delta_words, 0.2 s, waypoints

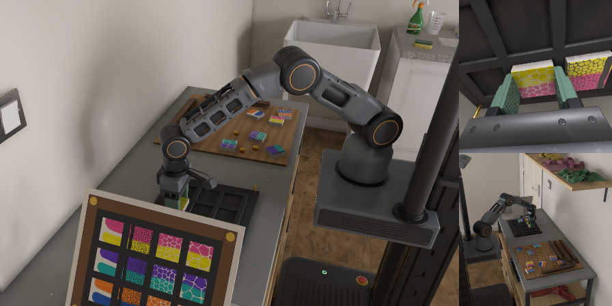R -115 704 849, 0 100 0, -24 0 -97, 51. Base. Camera 737, 2 54 84, 100 -4 0

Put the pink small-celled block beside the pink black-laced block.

R down 1 away 1 tipaway 0 open 15 B500500500
